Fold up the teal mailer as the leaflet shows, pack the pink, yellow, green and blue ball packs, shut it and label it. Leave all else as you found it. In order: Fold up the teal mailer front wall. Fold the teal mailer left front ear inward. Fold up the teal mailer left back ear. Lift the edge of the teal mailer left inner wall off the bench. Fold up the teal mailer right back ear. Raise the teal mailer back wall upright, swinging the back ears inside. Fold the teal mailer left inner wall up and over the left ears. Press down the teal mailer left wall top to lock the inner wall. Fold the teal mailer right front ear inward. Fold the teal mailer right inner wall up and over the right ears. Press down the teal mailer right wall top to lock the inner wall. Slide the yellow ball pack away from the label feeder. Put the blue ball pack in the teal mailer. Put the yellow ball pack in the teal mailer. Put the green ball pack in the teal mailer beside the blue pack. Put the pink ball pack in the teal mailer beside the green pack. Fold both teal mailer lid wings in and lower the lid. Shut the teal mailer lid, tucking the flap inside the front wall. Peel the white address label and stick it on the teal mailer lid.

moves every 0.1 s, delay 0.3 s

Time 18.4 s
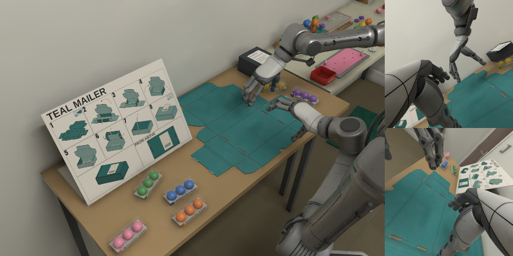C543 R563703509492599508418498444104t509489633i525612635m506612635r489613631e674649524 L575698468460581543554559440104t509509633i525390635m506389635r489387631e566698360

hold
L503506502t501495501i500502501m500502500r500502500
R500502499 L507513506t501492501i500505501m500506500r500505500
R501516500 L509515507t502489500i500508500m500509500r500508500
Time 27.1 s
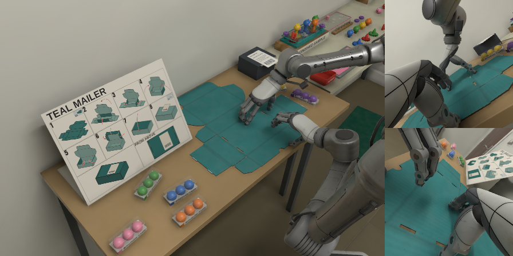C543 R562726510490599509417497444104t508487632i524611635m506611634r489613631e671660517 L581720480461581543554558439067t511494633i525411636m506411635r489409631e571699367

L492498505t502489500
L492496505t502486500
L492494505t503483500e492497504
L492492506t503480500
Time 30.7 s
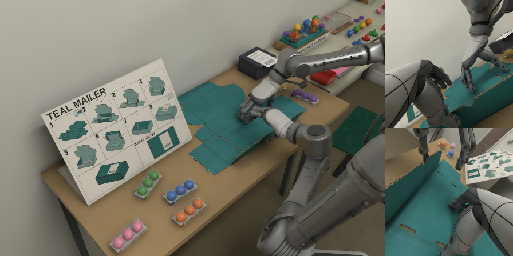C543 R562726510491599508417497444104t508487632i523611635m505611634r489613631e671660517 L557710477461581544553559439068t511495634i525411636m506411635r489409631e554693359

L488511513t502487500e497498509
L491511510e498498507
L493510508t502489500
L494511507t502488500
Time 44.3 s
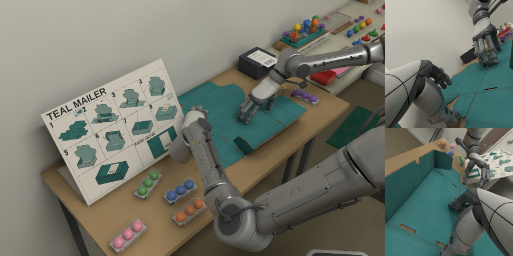C543 R562726510491599508417497444104t508487632i523611635m505611634r489613631e671660517 L509720487511581558483558421061t512488634i525411636m506410635r489409631e528675360

L505498502t501497500
L505495503t501496500
L505492504t501494500
L506491504t501492500
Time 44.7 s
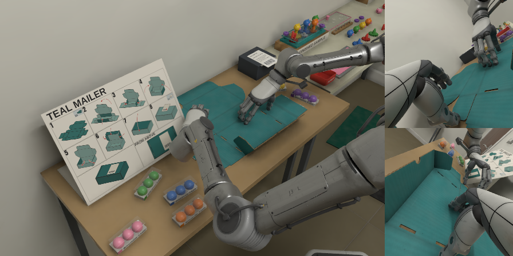C543 R562726510491599508417497444104t508487632i523611635m505611634r489613631e671660517 L509720488510581557482558420065t512491634i525411636m506410635r489409631e528675360

L506490505t502489500
L507489506t502487500
L508488507t502485500e496496501
L510488508t503483500e496497501
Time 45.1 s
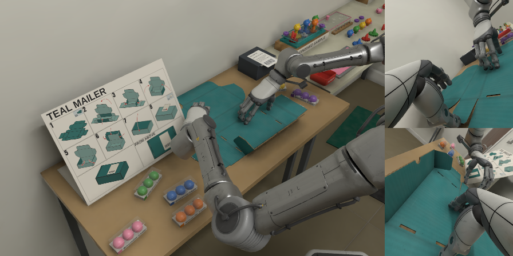C543 R562726510491599508417497444104t508487632i523611635m505611634r489613631e671660517 L510717488510581557483558420069t511495634i525411636m506410635r489409631e527674360

L511488510t503482500e499499503
L513489511t503481499
L513491511t503480499
L507497507t503480499
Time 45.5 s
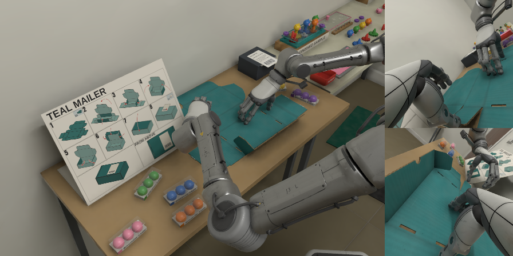C543 R562726510490599508417497444104t508486632i523611635m505611634r489613631e671660517 L512711489510582557483558420069t511495634i525411636m506410635r489409631e524672359

L499503500t501492500
L491503493t499507501
L489504490t498511501
L487503489t498509501
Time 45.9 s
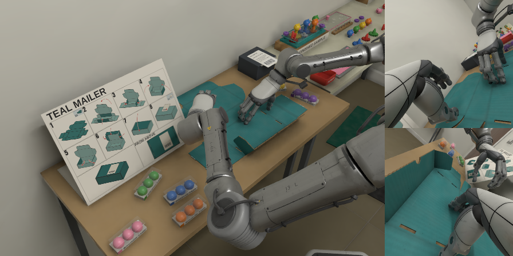C543 R562726510491599508417497444104t508487632i523611635m505611634r489613631e671660517 L515708492511582557483558420051t514478633i525411636m506410635r489409631e525672360

L487506489
L491520492
L495531496
L499523499
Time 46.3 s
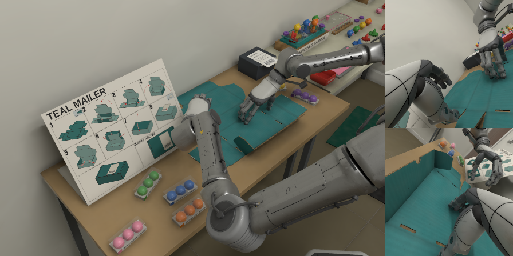C543 R562726510491599508417497444104t508487632i523611635m505611634r489613631e671660517 L510709488511581558483559421059t513486634i525411636m506410635r489409631e524671357

L500508501
hold
hold
L506500506
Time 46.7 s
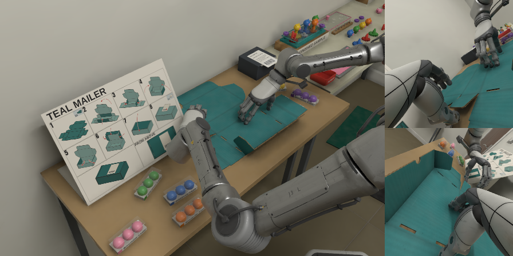C543 R562726510491599508417497444104t508487632i523611635m505611634r489613631e671660517 L508719486511581558484559421061t512488634i525411636m506410635r489409631e527674358

L513500512
L513493511
L509486508e493493501
L510482509
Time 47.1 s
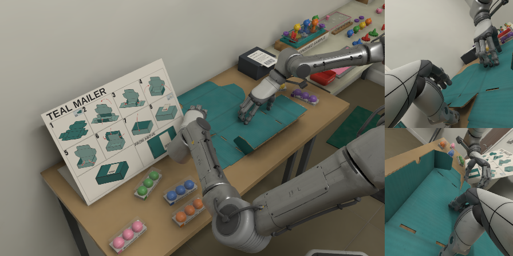C543 R562726510491599508417497444104t508487632i523611635m505611634r489613631e671660517 L508719487511581558484559421061t512488634i525411636m506410635r489409631e527675359

L514482512
L518485516t500500499
L520489518
L521496518
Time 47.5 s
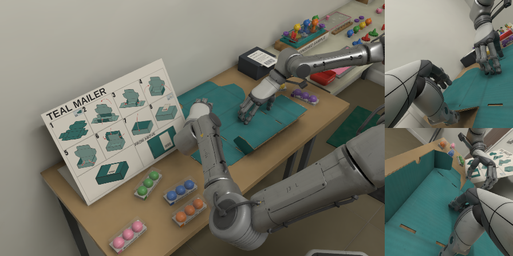C543 R562726510491599508417497444104t508487632i523611635m505611634r489613631e671660517 L513714491511581558484559421061t512488634i525411636m506410635r489409631e525673360

L520502517t500498500
L519508516
L517513515t500497500
L514516512
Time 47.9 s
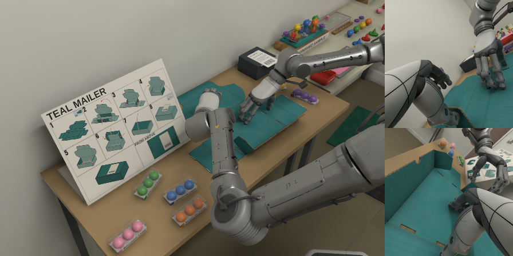C543 R562726510491599508417497444104t508487632i523611635m505611634r489613631e671660517 L521709498511581558483559421063t512490633i525411636m506410635r489409631e527674365

L510517509
L507517506
L504514504t500499501
L502509502
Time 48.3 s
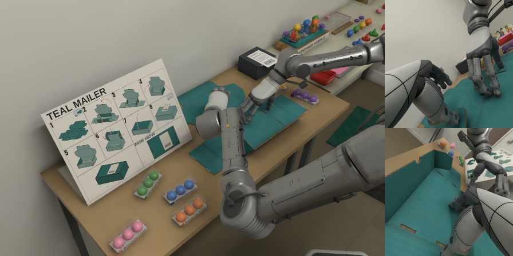C543 R562726510491599508417497444104t508487632i523611635m505611634r489613631e671660517 L529715505511581558483559421061t512487633i525411636m506410635r489409631e533679372

L501506501t500502501
L500498500t499504501
L497489498t499506501
L491482493t499505500
